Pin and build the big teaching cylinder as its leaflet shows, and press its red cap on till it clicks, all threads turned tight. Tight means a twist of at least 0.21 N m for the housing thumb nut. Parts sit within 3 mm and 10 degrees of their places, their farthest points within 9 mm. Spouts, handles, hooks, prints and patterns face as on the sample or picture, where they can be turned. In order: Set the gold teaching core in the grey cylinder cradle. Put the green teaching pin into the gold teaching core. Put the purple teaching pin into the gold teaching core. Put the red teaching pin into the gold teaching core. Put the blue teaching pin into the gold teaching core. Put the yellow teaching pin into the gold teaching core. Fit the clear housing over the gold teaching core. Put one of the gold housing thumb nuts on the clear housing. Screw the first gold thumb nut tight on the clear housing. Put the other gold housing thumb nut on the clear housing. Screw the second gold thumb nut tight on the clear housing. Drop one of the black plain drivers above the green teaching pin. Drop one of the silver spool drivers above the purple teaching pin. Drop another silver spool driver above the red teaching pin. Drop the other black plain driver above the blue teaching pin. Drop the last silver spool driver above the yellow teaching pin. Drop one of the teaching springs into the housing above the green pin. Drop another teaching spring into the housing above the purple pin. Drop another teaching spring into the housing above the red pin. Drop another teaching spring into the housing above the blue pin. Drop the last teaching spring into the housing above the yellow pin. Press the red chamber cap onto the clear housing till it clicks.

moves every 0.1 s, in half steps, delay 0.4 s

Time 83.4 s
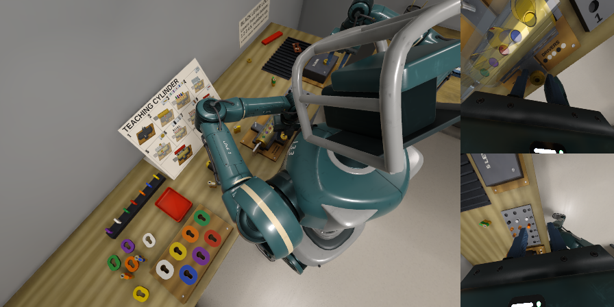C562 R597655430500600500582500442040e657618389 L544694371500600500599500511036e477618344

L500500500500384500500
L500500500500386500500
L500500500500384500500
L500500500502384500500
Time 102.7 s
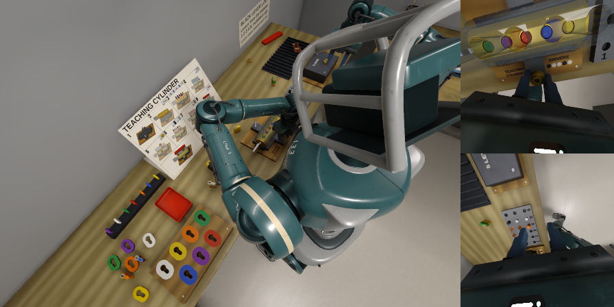C562 R597655430500600500582500442040e657618389 L544695371500600500591500541027e477620344

L500500500500610500500
L500500500500572500500
hold
hold
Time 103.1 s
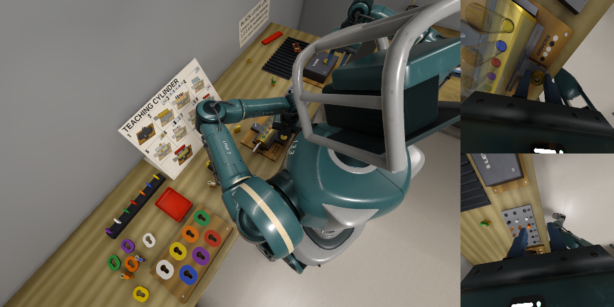C562 R597655430500600500582500442040e657618389 L544695371500600500592500460027e476620344

hold
L500500500500500500510
L500500500500500500509
hold
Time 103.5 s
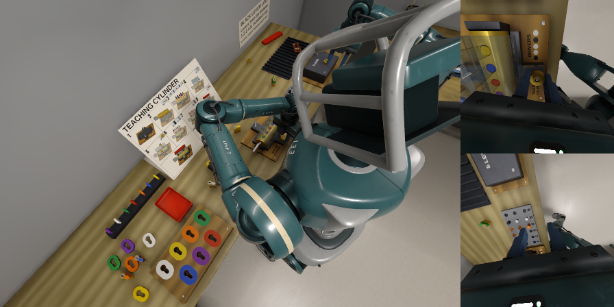C562 R597655430500600500582500442040e657618389 L544695371500600500567500426027e476620344

hold
L500500500500476500500
L500500500500434500500e500496500
L500500500500402500500
L500500500500392500500
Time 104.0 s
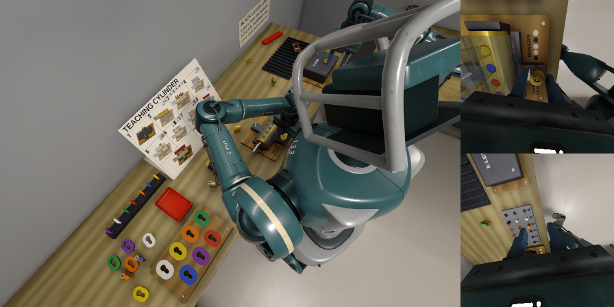C562 R597655430500600500582500442040e657618389 L544695371500600500567500426036e476620344

L500502500500390500500
L500500500500388500500
L500500500500388500500
L500500500500390500500
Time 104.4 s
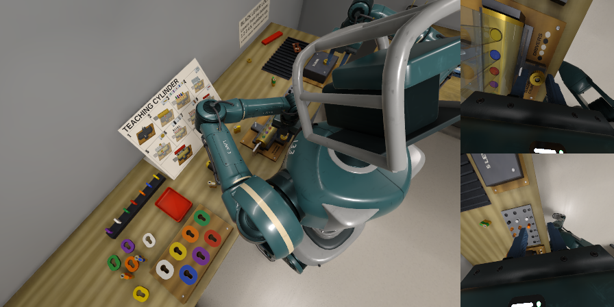C562 R597655430500600500582500442040e657617389 L544695371500600500586500450036e477619344

L500500500500390500500e500496500
L500500500500388500500
L500500500500388500500
L500500500500390500500
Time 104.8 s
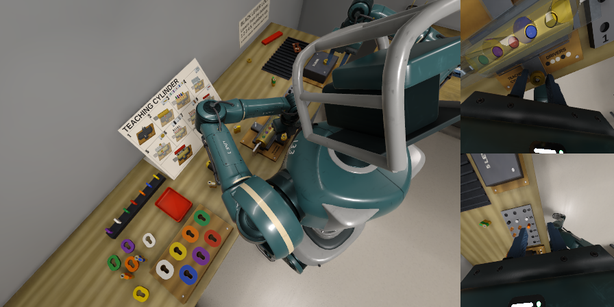C562 R597655430500600500582500442040e657617389 L544695371500600500593500536036e477620344

L500500500502388500500
L500500500502390500500
L500500500500390498500
L500500500500390498500
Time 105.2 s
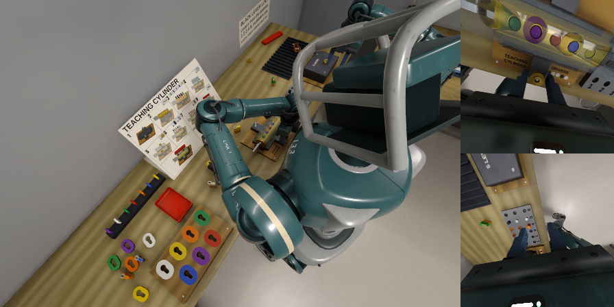C562 R597655430500600500582500442040e658617389 L544695371500600500540500592036e477620344

Re500502500 L500500500500390500500e502496500
L500500500500388500500
L500500500500388500500
L500500500500390500500
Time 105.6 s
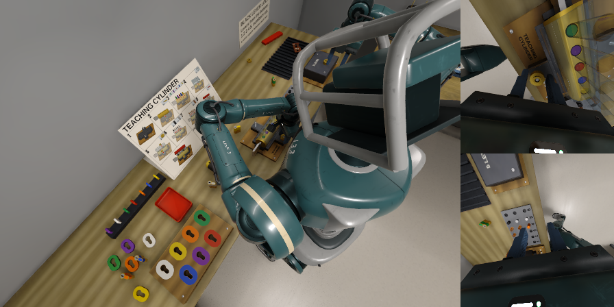C562 R597655430500600500582500442040e658617389 L544695371500600501461499592036e476620344

L500500500500388500500
L500500500500390500500
L500500500500388500500
L500500500500390500500
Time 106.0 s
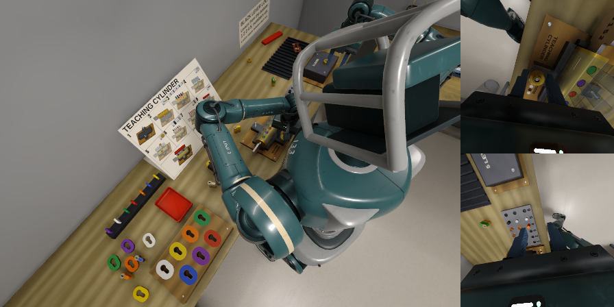C562 R597655430500600500582500442040e657617389 L544695371500600501411500546036e476620344

L500500500500412500500
L500500500500456500500
hold
hold
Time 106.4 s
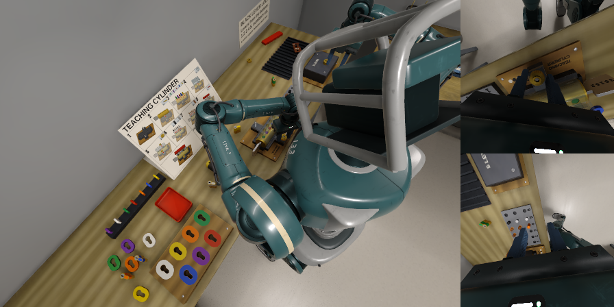C562 R597655430500600500582500442040e657617389 L544695371500600500409500459036e476621344

L500500500500500500465
hold
hold
hold
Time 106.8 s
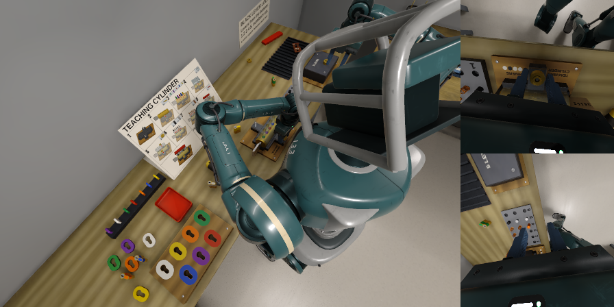C562 R597655430500600500582500442040e657617389 L544695371500600500432500426036e476621344

L500500500500524500500
L500500500500564500500
L500500500500596500500
L500500500500606500500
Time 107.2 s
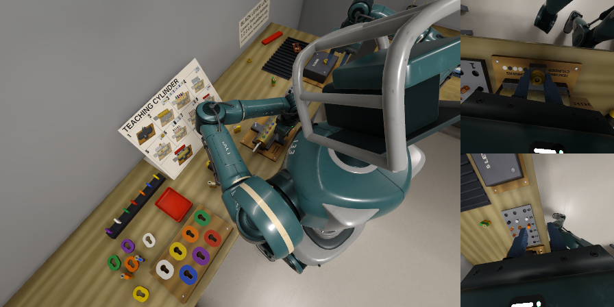C562 R597655430500600500582500442040e657617389 L544695371500600500432500426027e476621344

L500500500500604500500
L500500500500604500500
L500500500500606500500
L500500500500608500500
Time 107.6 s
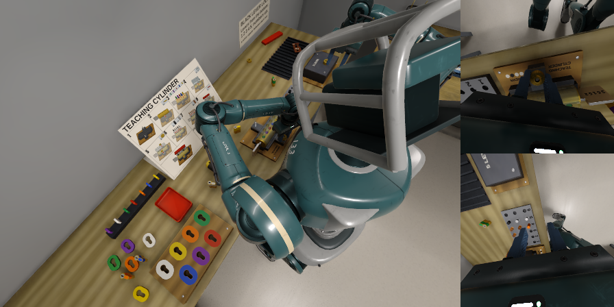C562 R597655430500600500582500442040e657617389 L544695371500600500414500450027e476621344

L500500500500606500500
L498500500500606500500
L498500500500606500500
L498500500500608500500
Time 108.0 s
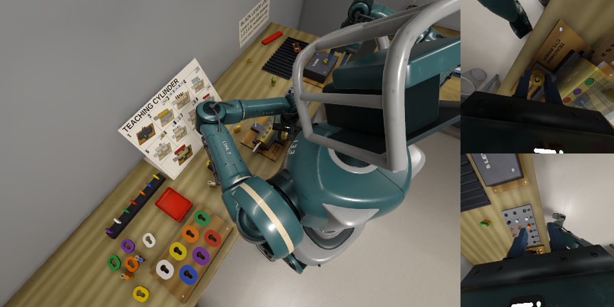C562 R597655430500600500582500442040e657617389 L544695371500600500405500532027e476621344

L498500500500606500500
L498502500500606500500
L498502500500606500500
L498502500500608500500
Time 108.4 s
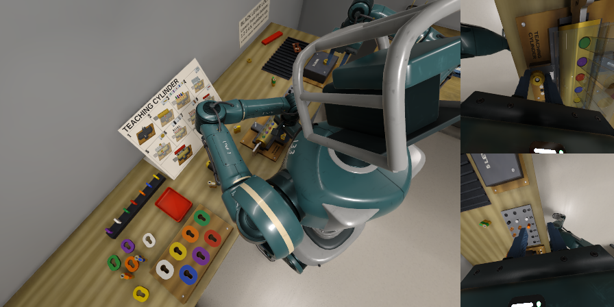C562 R597655430500600500582500442040e657617389 L544695371500600500454500589027e476620344

L498502500500606500500
L498502502502606500500
L498502502502592500500
L500502502500570500500
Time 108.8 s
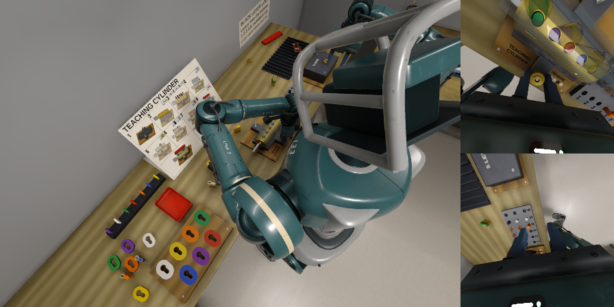C562 R597655430500600500582500442040e657617389 L544695371500600500519500598027e476620344

L500502502500550500500
L500502502500544500500
L500502500502536500500
L500502500
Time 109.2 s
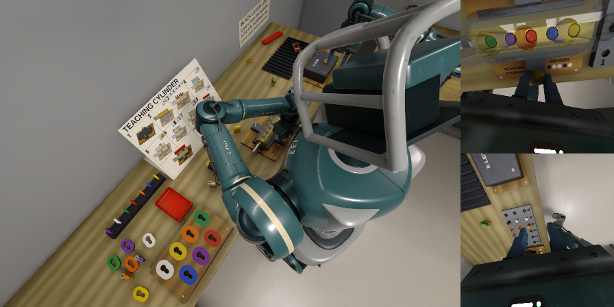C562 R597655430500600500582500442040e657617389 L544695371500600500585500552027e476620344

hold
L500502500500502500500
hold
hold
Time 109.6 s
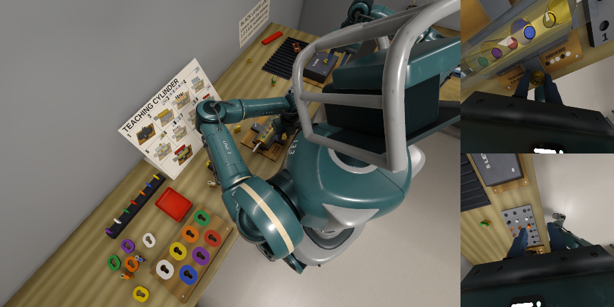C562 R597655430500600500582500442040e657617389 L544695371500600501597500523027e477620344

L500502500500510500500
L500502500500520500500
L500502500500516500500
L500502500500508500500
hold
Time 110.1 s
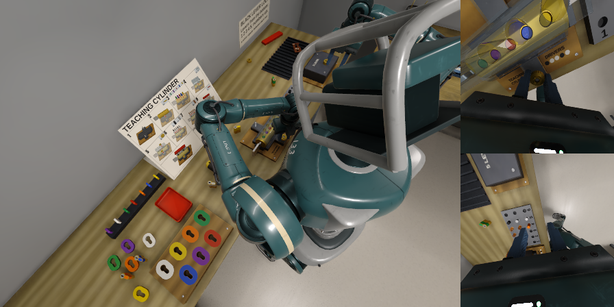C562 R597655430500600500582500442040e657617389 L544695371500600501598500520027e477620344

hold
L500502500500502500510
hold
hold
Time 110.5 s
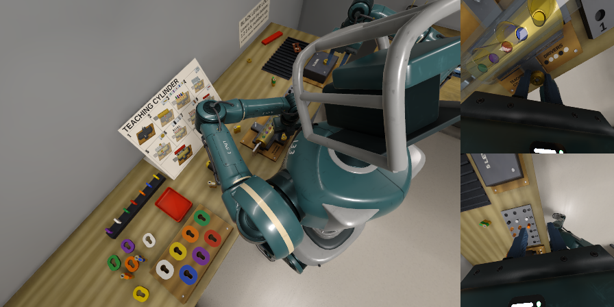C562 R597655430500600500582500442040e657617389 L544695371500600501599500512027e477620344

hold
hold
hold
R498502504500480500508 L498484500
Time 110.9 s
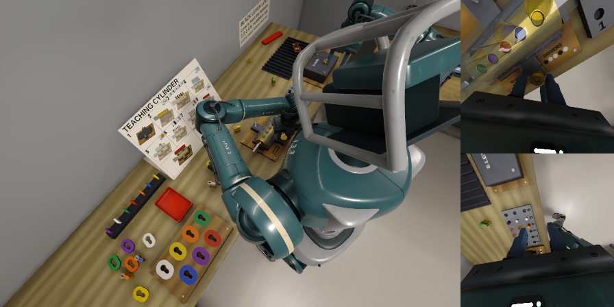C562 R597655430500600500582500442040e657617389 L544695371500600501599500510036e477620344

R498506506500458500500 L498462500
R496508510500438500500 L500428500
R496510512502426500500 L500404500
R496512512502420500500 L492390496500498500500
R496512512500418500500 L480394488500496500500
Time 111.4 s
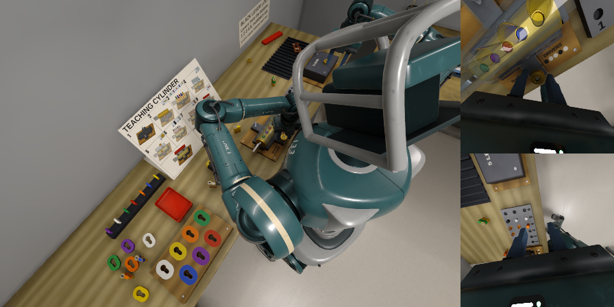C562 R597655430500600499587500450045e657617389 L543693371500600500599500510037e476619344

R494512514500418498500 L451416473500492500500e453448465
R494510512502420498500 L423448457498490500500
R494510512502418500500 L405472448498488500500
R494510512500418500500 L399484446498486500500
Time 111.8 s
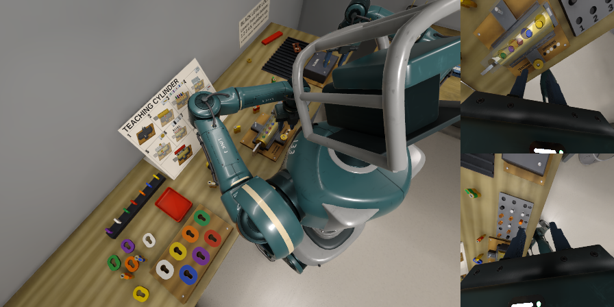C562 R596658432500600499600500501048e657617390 L542673370500600501599500511037e474610342

R496512514500418500500 L397490444500486500500
R496512514500418500500 L395490444500486502500
R496512512502418500500 L397490442498486502500e422500399
R494512512502418500500e494490504 L399490444498486500500e432500391
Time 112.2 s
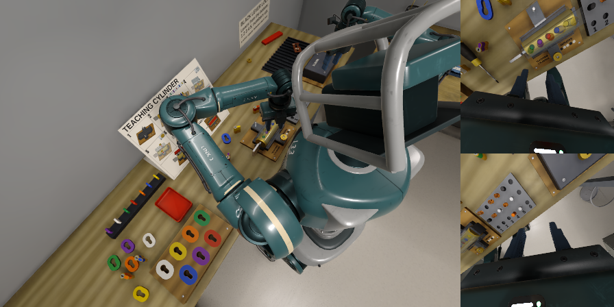C562 R595660435500600500587500550048e655616392 L529663363500600501599500517037e460602333

R496512512500418500500 L399492444498486500500e440506385
R496510514500418500500 L395492444498486500500e450512379
R496512512500418500500 L397490444498486502500e460514377
R494510512502420500500 L399490446498486502500e472516377
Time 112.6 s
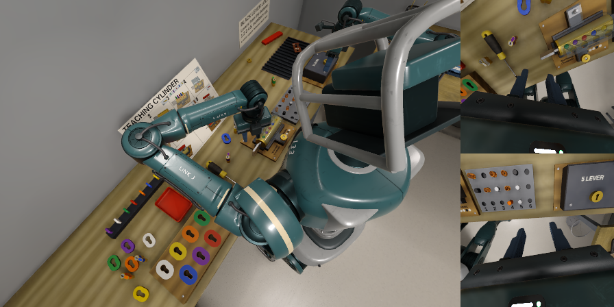C562 R594663438500600500537500593048e654616393 L505660350500600501596500528037e442602314

R494510512502418500500 L399490446500486500500
R496512512502418500500 L399490444500486500500
R496512512500418500500 L397490444498486502500
R496512514500418500500 L397488446498486502500
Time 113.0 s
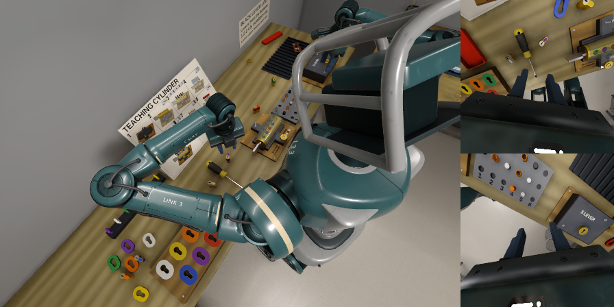C562 R593665441500600499479501598048e652614394 L483658338500600501593500538037e431604288

R494512514502418500500 L399490446500486500500
R494510514502418500500 L397490446500486500500
R496510512502418498500 L399490446498486502500
R496512512500422498500 L405490450498488502500
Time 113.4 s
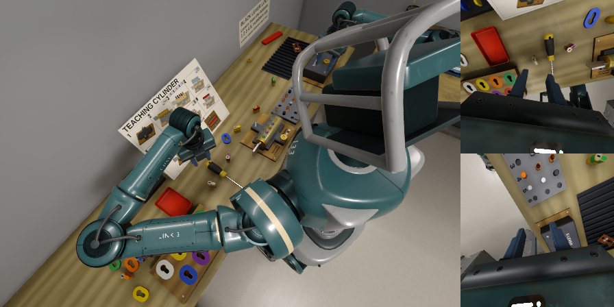C562 R593667443500600499428500570048e651614396 L462656327500600500588500547037e429609262

R496510512500432500500 L425492461498490502500
R496506508500446500500e494494504 L452496475500494502500
R498504504502470500500e496492502 L476498488
hold
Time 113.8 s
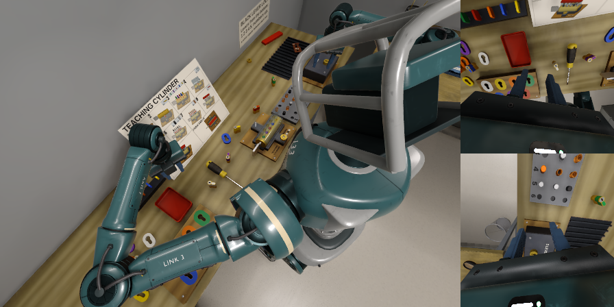C562 R592669446500600500403500525048e649614397 L443654317500600500584500555037e433615244

R500500500500498500500
hold
hold
hold
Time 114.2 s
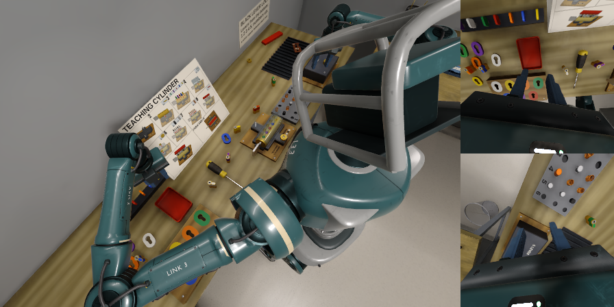C562 R591671447500600500401500486048e648613398 L432653310500600500581500559037e436617238

B500499501
B499496504
B498493507
B497490510
B496487512
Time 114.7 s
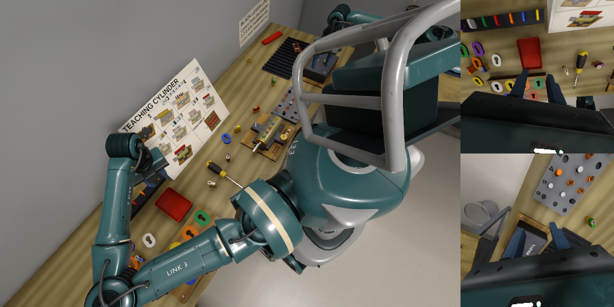C562 R591671447500600500401500485048e648613398 L432653310499600500581500559037e436617238

B496485515
B495482518
B495480521
B494477523
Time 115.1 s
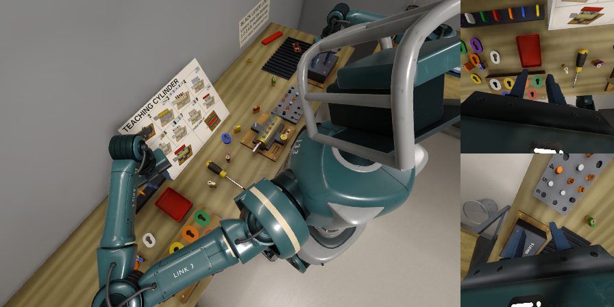C562 R591671449500600500401500483048e648613401 L434653309499600500580500560037e439617237

B493475525
B492472527
B492470529
B492468532
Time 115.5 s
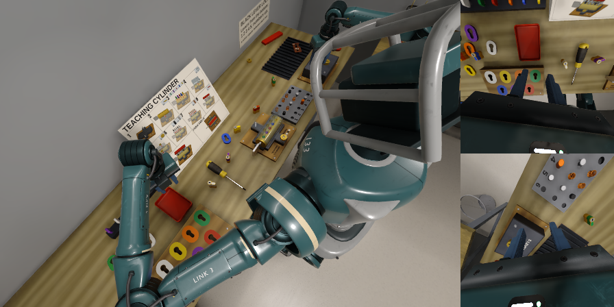C562 R590671454500600500402500478048e650613408 L441653305499600500576500565037e449617233

B492466534
B491465535
B491463537
B490462538
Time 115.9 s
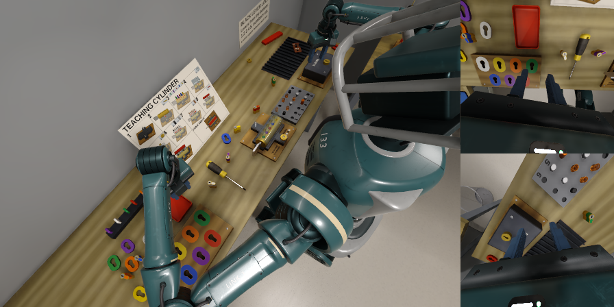C562 R588671460500600500405500470048e652613419 L453653300499600500571500571037e465617229

B490460539
B490460540
B490459541
B490459541
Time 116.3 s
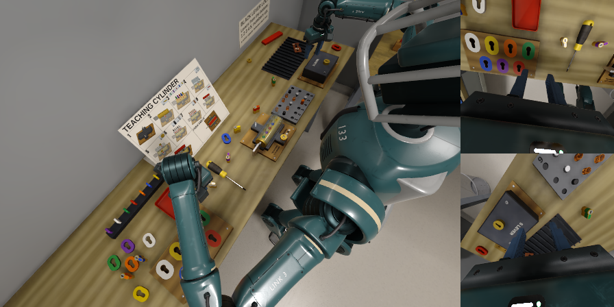C562 R585671468500600500408500460048e652613433 L467653294499600500563500578037e486617226

B490458541
B490459541
B489458542
B489458542
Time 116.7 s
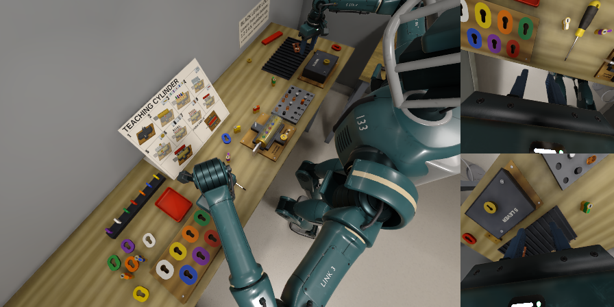C562 R581671476500600500413500451048e652613450 L482653291499600500555500584037e511617224

B490459540
B490460539
B490461539
B491463538
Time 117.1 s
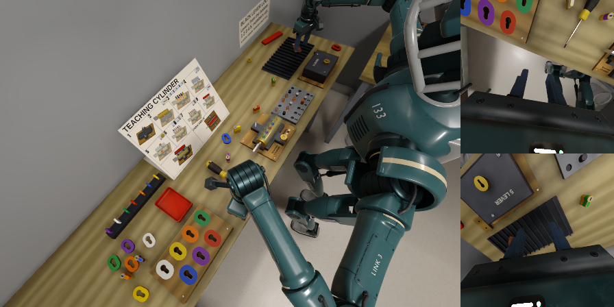C562 R576671484500600500419500441048e649613467 L499653289499600500544500590037e537617226

B491464537
B491465535
B491466533
B492468531
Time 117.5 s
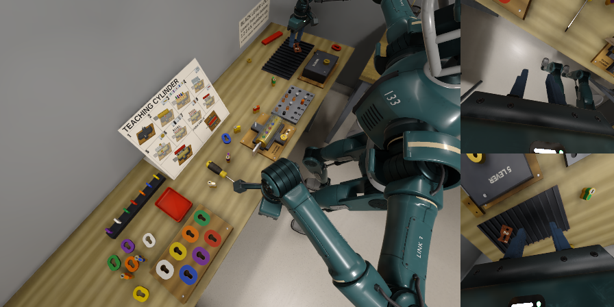C562 R569671493500600500428500431048e644613483 L519653288499600500532500595037e561617231

B492470529
B493472528
B493475526
B494477523
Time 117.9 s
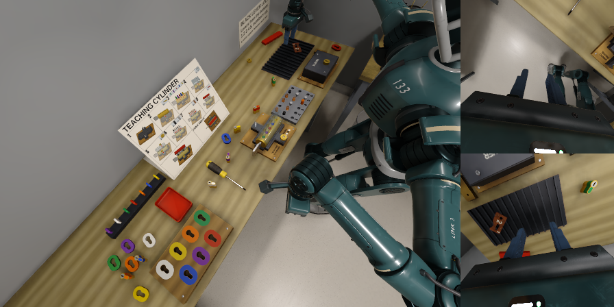C562 R564671498500600500434500424048e638613497 L532653290499600500523500597037e582617237

B494479521
B495482518
B496484516
B497487513
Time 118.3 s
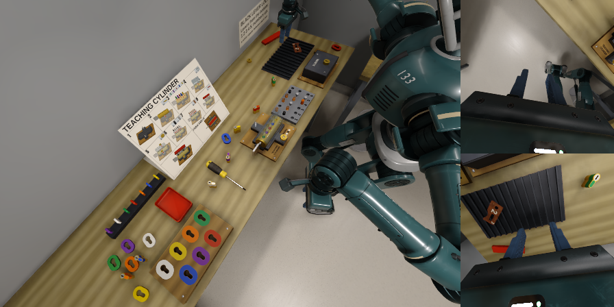C562 R558671502500600500442500419048e633613508 L545653293499600500514500599037e598617244

B497490510
B498493507
hold
hold
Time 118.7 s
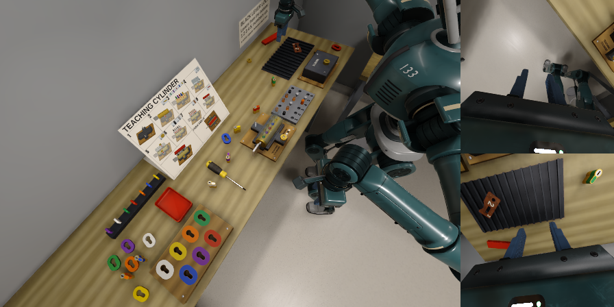C562 R555671505500600500445500416048e629613514 L552653294499600500510500600037e609617249

hold
hold
hold
R482500500
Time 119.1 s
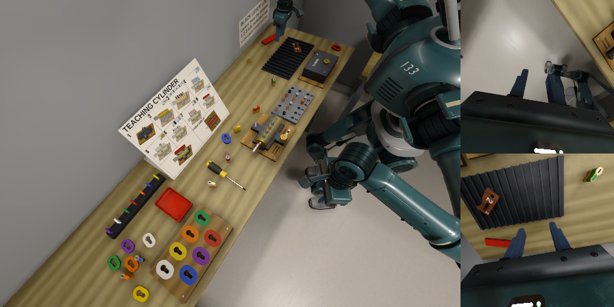C562 R553671506500600500447500415048e627613517 L555653295499600500507500600037e613617252

R462500501
R430500501
R404500502
R390504502
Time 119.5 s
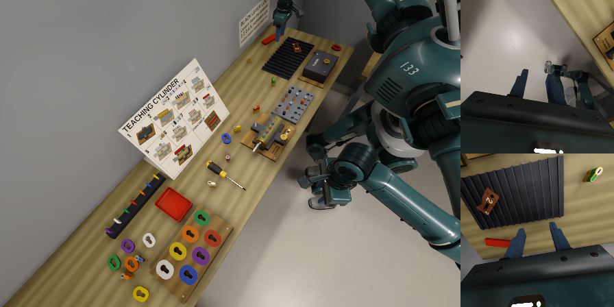C562 R553671506500600500447500415048e627613517 L555653295500600500507500600037e613617251

R390510502500502500500
R402532504
R424556505
R452578509500500502500e445532463
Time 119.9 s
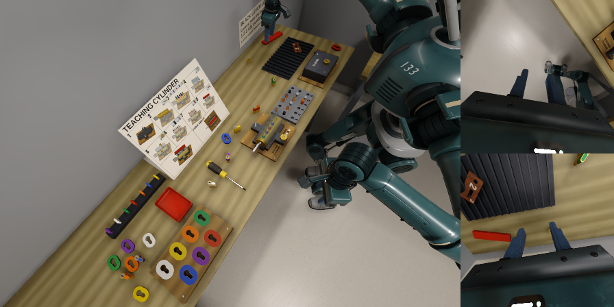C562 R537671506500600500447500415048e614609513 L555653295500600500507500600037e613617251

R474584510
R488572510
R492550506
R496526502
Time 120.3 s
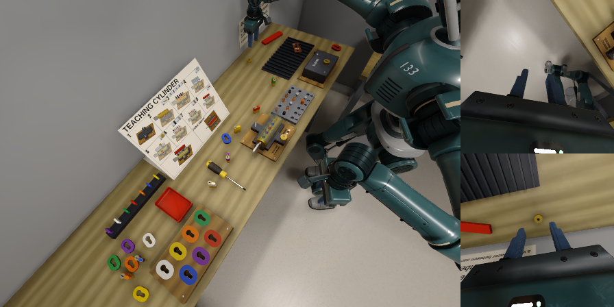C562 R518679507501600500446500416048e593611502 L555653295500600500507500600037e613617251

hold
hold
hold
R498516504500500500490
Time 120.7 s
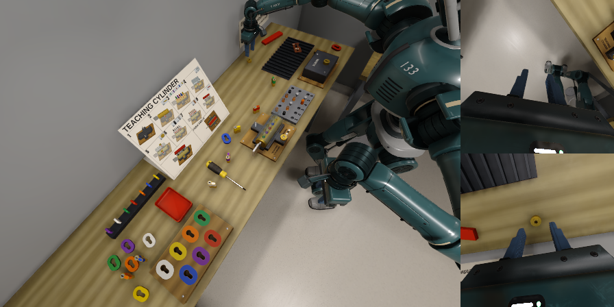C562 R516692509500600500446500416048e588618498 L555653295500600500507500600037e613617251

R498532506
R498542506
R498538506
R500534504
